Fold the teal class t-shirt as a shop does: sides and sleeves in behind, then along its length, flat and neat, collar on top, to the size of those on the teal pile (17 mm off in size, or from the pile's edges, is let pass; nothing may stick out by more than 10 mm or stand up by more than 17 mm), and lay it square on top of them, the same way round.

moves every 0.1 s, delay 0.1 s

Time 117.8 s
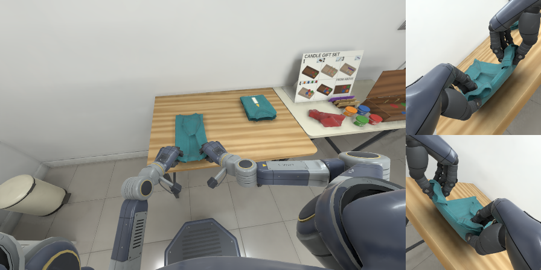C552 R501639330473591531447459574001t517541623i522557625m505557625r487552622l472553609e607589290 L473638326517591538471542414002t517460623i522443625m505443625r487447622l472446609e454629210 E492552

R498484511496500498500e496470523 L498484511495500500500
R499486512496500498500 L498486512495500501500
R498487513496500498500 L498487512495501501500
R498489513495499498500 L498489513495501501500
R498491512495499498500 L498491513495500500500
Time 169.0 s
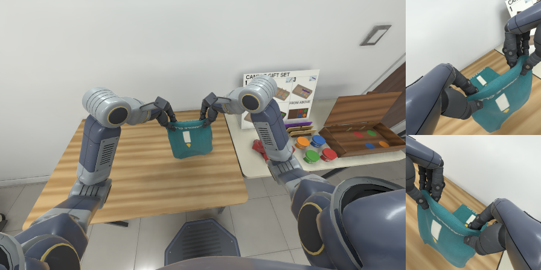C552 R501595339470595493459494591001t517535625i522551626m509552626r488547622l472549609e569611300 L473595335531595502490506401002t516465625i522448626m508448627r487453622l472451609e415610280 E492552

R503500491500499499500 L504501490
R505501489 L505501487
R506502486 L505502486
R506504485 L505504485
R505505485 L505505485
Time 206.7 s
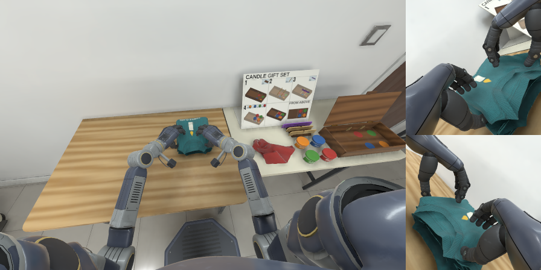C552 R499640353464585539442447562049t515515624i521579625m504580625r487580621l472582609e552633247 L471640353524585547461553425056t516492625i521421625m504420625r488420622l472418609e438633237 E492552

L490497498t500501500
Rt505489500 L491497499t499497500
L491498500t499492500
L491498500t499492500
L492497501
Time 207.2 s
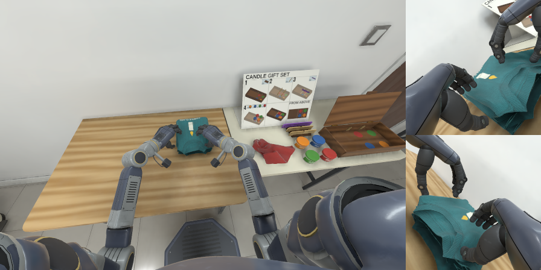C552 R499640353464585539442447562050t515515624i521579625m504580625r487580621l472582609e552633247 L466639353524585547461553425056t516492625i521421625m504420625r488420622l472418609e438633237 E492552

L494496502t500497500
L496495502
L497495503
Rt504490500 L498495503
L499496502
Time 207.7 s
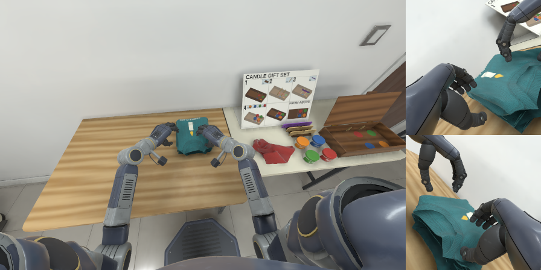C552 R499640353464585539442447562050t515515624i521579625m504580625r487580621l472582609e552633247 L463637354524585547461553425050t515486625i521421625m504420625r488420622l472418609e435632239 E492552

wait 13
Rt503490500
hold
hold
Rt503491500
hold
hold
hold
hold
hold
hold
hold
hold
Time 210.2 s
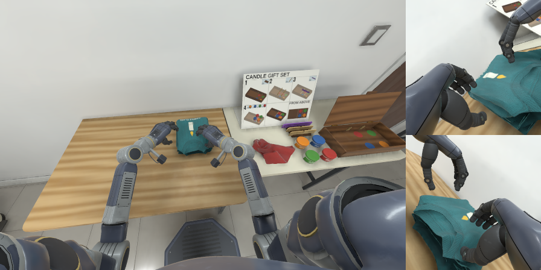C552 R499640352464585539442447562050t515515624i521579625m504580625r487580621l472582609e552633247 L463636355524585547461553425050t515486625i521421625m504420625r488420622l472418609e434632240 E492552

hold
hold
Rt503492501
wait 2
R498503498 L502497500
L504494501
L506492502
L508491503
L511493503
L513496504
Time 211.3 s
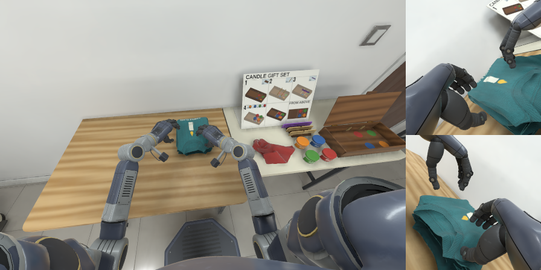C552 R499640352464585539442447562050t515515624i521579625m504580625r487580621l472582609e552633247 L465634356524585547461553425050t515486625i521421625m504420625r488420622l472418609e432632242 E492552

Rt502491500 L515498504
L516498505
L517499505
L517502504
L515505504
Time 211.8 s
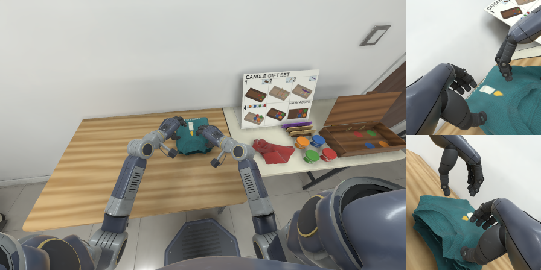C552 R499640352464585539442447562050t515515624i521579625m504580625r487580621l472582609e552633247 L472632359524585547461553425050t515486625i521421625m504420625r488420622l472418609e430631247 E492552

L512508503
L507510502
L503510500
L501509499
L500508499
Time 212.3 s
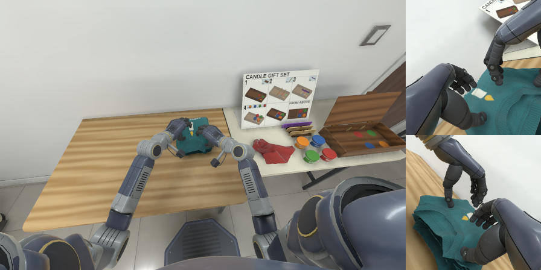C552 R499640352464585539442447562050t515515624i521579625m504580625r487580621l472582609e552633246 L479636361524585547461553425050t515486625i521421625m504420625r488420622l472418609e431631248 E492552

R498503499 L499504500
R498503500 L498501501
R498503501t502492500 L498500502
R498503502 L497500502
R498503503 L496500502
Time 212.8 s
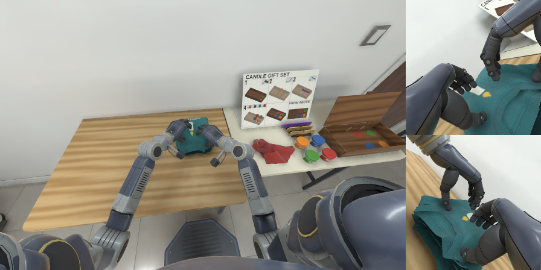C552 R499640353464585539442447562051t515514624i521579625m504580625r487580621l472582609e552633247 L478639361524585547461553425050t516486625i521421625m504420625r488420622l472418609e431631248 E492552

R498503503t501495500 L496500503t499500499
R498504502 L497500502
R498504502t499498500 L498500501
L499500501
R498504501t498500501
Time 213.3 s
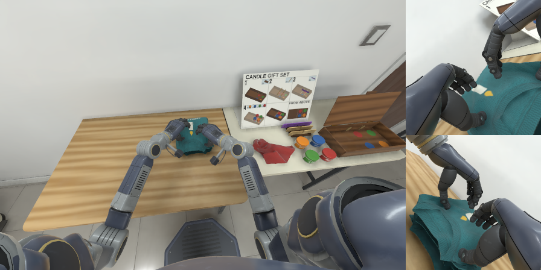C552 R498640354464585539442447562054t517510624i521579625m504580625r487580621l472582609e554633250 L477639363524585547461553425049t515485624i521421625m504420625r488420622l472418609e430630249 E492552

Rt498501501
Lt499501501
Rt498501500
Rt497500500
Rt497500500
hold
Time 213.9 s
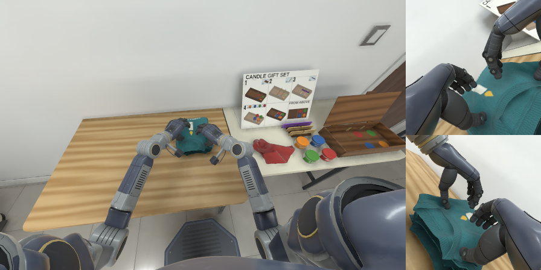C552 R498640354464585538442448562051t516513625i521579625m504580625r487580621l472582609e554633250 L477639363524585547461553425050t515486625i521421625m504420625r488420622l472418609e430630249 E492552

R499501500t498500500 L500498499
R499499500 L499494499t498500500
R499495500501499501500 L499490498
R500491498 L499487497501500499500t499500500
R501489497502499501500 L499487495501501499500t501500500
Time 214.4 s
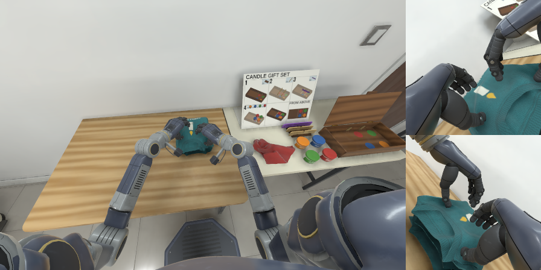C552 R498639354464585538442447562050t514514625i521579625m504580625r487580621l472582609e554633250 L476636362524585547461553424050t514486625i521421625m504420625r488420622l472418609e430630249 E492552

R501489496t501500500 L498489493501501499500
R501490496501499501500 L497492492e498500495
R502492496501499501500 L496495491501501500500
R504494496501499501500 L495497490502501500500
R506494495501499501500 L494497488502501499500
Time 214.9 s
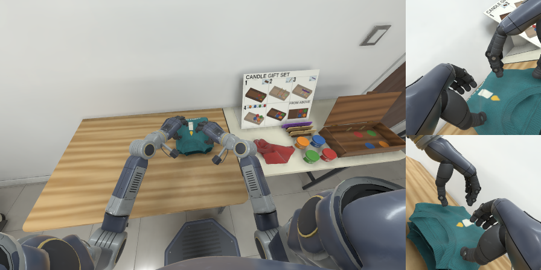C552 R499634352461583540442445560050t515514625i521579625m504580625r487580621l472582609e554633249 L475631359526583549461555426050t515486625i521421625m504420625r488420622l472418609e430630247 E492552

R509494494501499501500 L492497486501501499500
R511495494501499501500 L491498484
R512497494501499501500 L491499484501501500500
R513497494501499501500 L490499484501502499500
R512498494501499501500 L490498484
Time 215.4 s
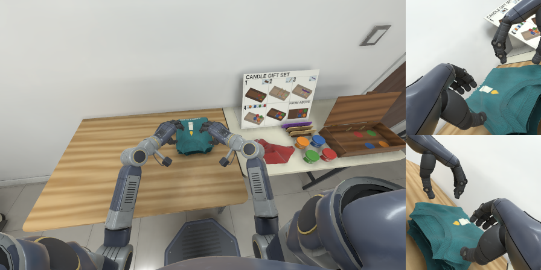C552 R504632350459582540442442557050t515514625i521579625m504580625r487580621l472582609e551633246 L470630351528582550460558429050t515486625i521421625m504420625r488420622l472418609e436633238 E492552

R511498495501499501500 L491499485
R510499495 L492499486501500500500
R510499496 L493499488
R506499497501499500500 L496500492500501500500
L498500496500501500500
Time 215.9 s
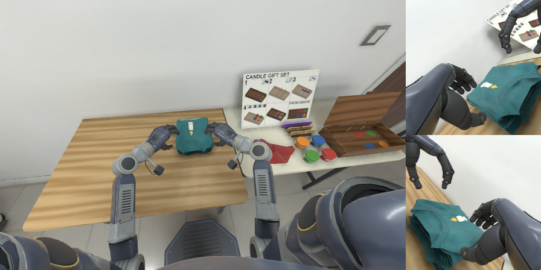C552 R510631348458581541442441556050t515514625i521579625m504580625r487580621l472582609e548633243 L466630344529581551460559430050t515486625i521421625m504420625r488420622l472418609e447633231 E492552

R501500499500500500500
hold
R500500499
R499499501 L501499501
R498499505499500499500 L501499505
R497499509499501499500 L502499509499499500500
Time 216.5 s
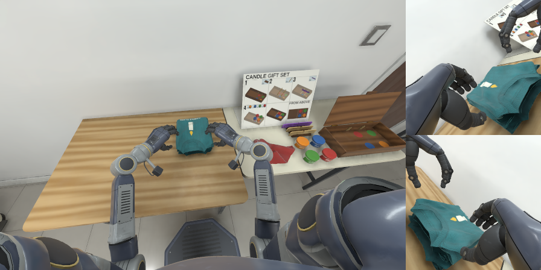C552 R510631348457581541442441556050t515514625i521579625m504580625r487580621l472582609e548633243 L465630344529581551460559430050t515486625i521421625m504420625r488420622l472418609e447633231 E492552

R495498511499501499500 L502499512498499501500
R495497513499501499500 L502499514498499501500
R495498515499501499500 L503499515498499501500
R494498516498501498500 L503499516498499501500
R494498518498501498500 L503498518498499501500
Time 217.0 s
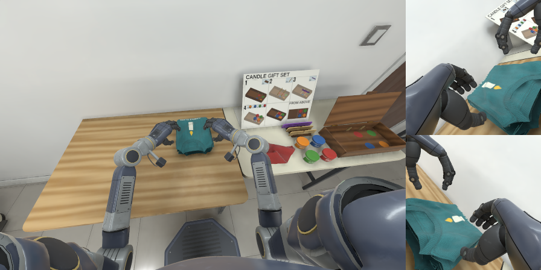C552 R508630355460583540441444558050t515514625i521579625m504580625r487580621l472582609e555633252 L466630351527583548460556427050t515486625i521421625m504420625r488420622l472418609e436632238 E492552

R494498520498501498500 L503498520499499501500e476492525
R494498521498502499500 L503499521498498501500
R493499521498502498500 L504499522498498501500
R493499522498502498500e513490530 L504499523498499502500
R493499523498501498500 L503499524498499502500
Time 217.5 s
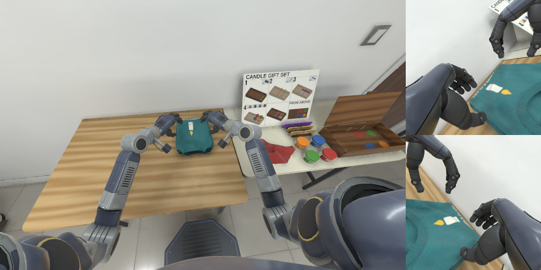C552 R504630366464586537441449562050t515514625i521579625m504580625r487580621l472582609e564630267 L468629363524586545461551424050t515486625i521421625m504420625r488420622l472418609e424628251 E492552

R493499524498501498500 L503499524498498501500
R492499525498502498500 L503500524497498501500
R493500525498502498500 L502500525497498502500
R493500524498502498500 L502501525498498502500
R493501523499502498500 L502501523498499501500
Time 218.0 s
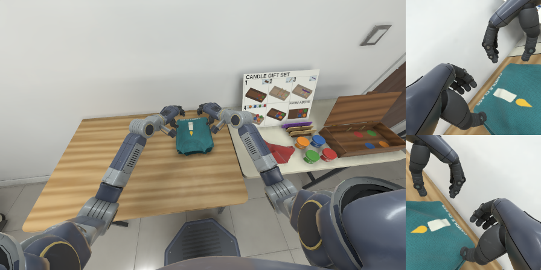C552 R500630380469589533440454566050t515514625i521579625m504580625r487580621l472582609e567624283 L469630377520589541461546420050t515486625i521421625m504420625r488420622l472418609e420621267 E492552

R494501520499501498500 L502502520498499501500
R496502517499501499500 L501502518
R497505514499501499500 L501505515500499501500
R497510511 L501509512
R498512507 L501512507500500500500
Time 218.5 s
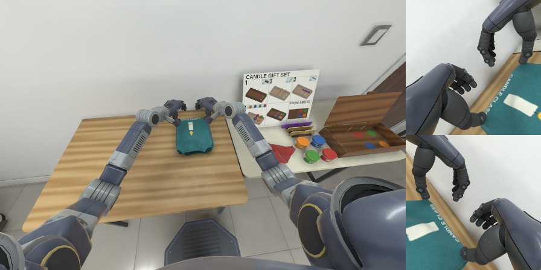C552 R497632391472591531441458569050t515514625i521579625m504580625r487580621l472582609e565618294 L470632388518591538462542418050t515486625i521421625m504420625r488420622l472418609e421614277 E492552

R499513503 L500512503
R500512500 L500511500
R500511498 L500510498
R500507498 L500508498
hold
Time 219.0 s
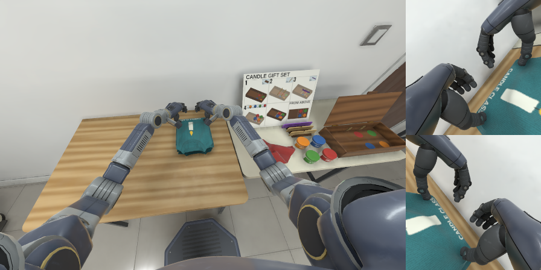C552 R496639394472591531441458569050t515514624i521579625m504580625r487580621l472582609e564618294 L470638391518591538462542418050t515486625i521421625m504420625r488420622l472418609e422615278 E492552

R500501499
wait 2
R500501499
L500501499
R500502499 Lt501501499
L501501499
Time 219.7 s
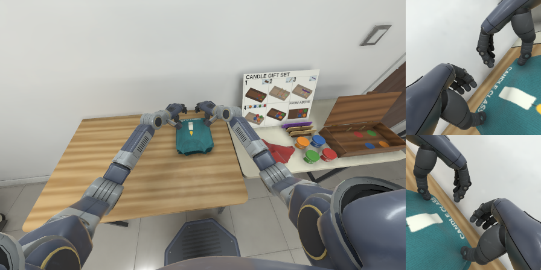C552 R496640394473591531440458569049t515515624i521579625m504580625r487580621l472582609e564618294 L470640391518591538462542418049t515485625i521421625m504420625r488420622l472418609e422615278 E492552

R500502499t500498500 L501501499
L500501499t500502500
R500502499 L500501499
Rt501497500
R500503499 L500502499t501503501
Rt500496500
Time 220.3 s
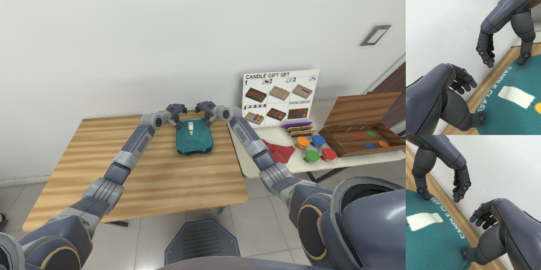C552 R496640394473591531440458569049t515516624i521579625m504580625r487580621l472582609e564618294 L470640391518591538462542418049t515485624i521421625m504420625r488420622l472418609e422615278 E492552

hold
R499502499
Rt500495501
Lt501504501
hold
Lt500505501
hold
Rt501495500
hold
Rt501494500 L500502500t501505500
R499503500 L499502501
R498503501 L498502501t501506499
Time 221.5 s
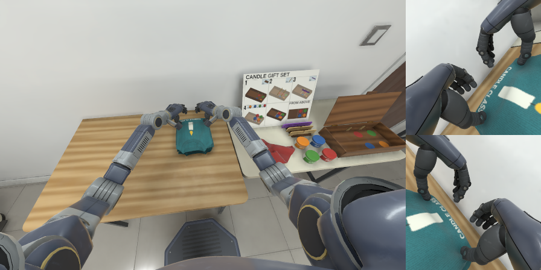C552 R496640394473591531440458569049t515515624i521579625m504580625r487580621l472582609e564618294 L470640391518591538462542418049t515485625i521421625m504420625r488420622l472418609e422615279 E492552

R497503502 L498502502t500505499
R496503502t500495500 L497502502
R496503503 L497502502
Rt500498501 L497502503t498504500
R497504502t500500501 L497502503t497504500
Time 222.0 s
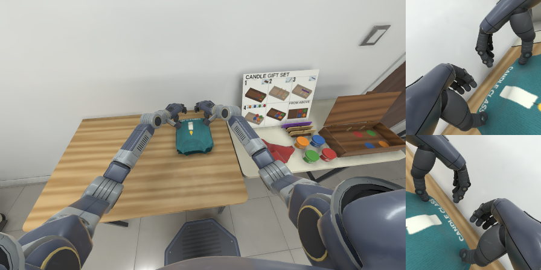C552 R495640395473591531440459569053t515511624i521579625m504580625r487580621l472582609e563617296 L469640392518591538462542418051t517486624i521421625m504420625r488420622l472418609e422614280 E492552

Rt500502501 L497502502t496503500
Rt500503500 Lt495502501
Rt500504500 Lt494502501
Rt499504500
Rt499503500 Lt494502500
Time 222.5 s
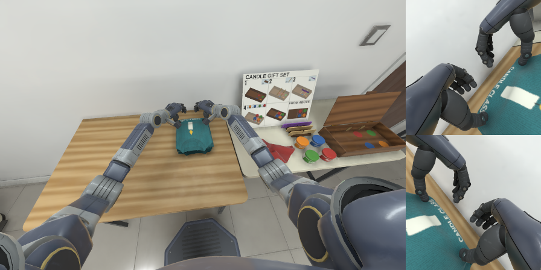C552 R495640396473591531440459569053t516511625i521579625m504580625r487580621l472582609e562617297 L469640393518591538462542418051t518487624i521421625m504420625r488420622l472418609e422614280 E492552

Rt499503500 Lt494502500
hold
Lt494501499
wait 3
Lt496502500
Rt500500499
hold
hold
Lt497502500
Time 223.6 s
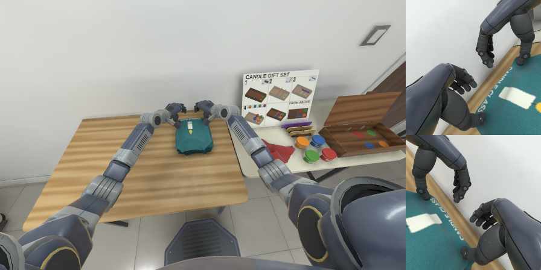C552 R495640396473591531440459569049t515515624i521579625m504580625r487580621l472582609e563617297 L469640393518591538462542418050t514486624i521421625m504420625r488420622l472418609e422614280 E492552

Rt500499501
hold
Lt497502501
hold
Lt498503500
R499502500
R499501500t500498500 L498501500
R499498499 L499498500
R500494498 L500494500
R500490497 L501489498
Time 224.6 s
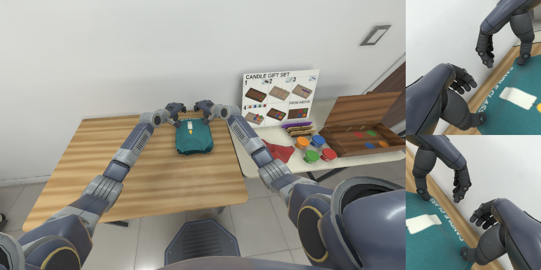C552 R494640396473591531440459569050t515514624i521579625m504580625r487580621l472582609e563617296 L469640392518591538462542417051t514486624i521421625m504420625r488420622l472418609e422614280 E492552

R501486495 L501486495t499501500
R502484492 L501484493t501500500
R503484489t500501500 L501484490t502498500
R505484485 L500484485
R507485482501500501500 L499485480501500500500
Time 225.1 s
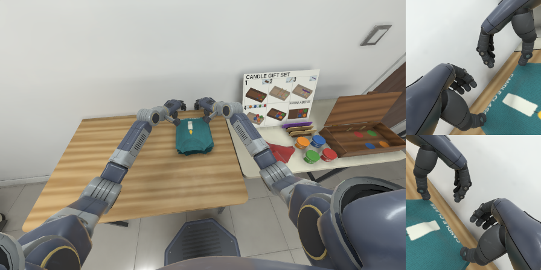C552 R496632392473591532441458569050t515514624i521579625m504580625r487580621l472582609e564617295 L469632389518591538462542418051t514487624i521421625m504420625r488420622l472418609e421614278 E492552

R508489479502499502500 L498488476502501499500
R510493476502498502500 L498493474
R510495474 L497495472502501499500
R511497473502499501500 L496496470502502499500
R512497471502498502500 L495497469502502499500
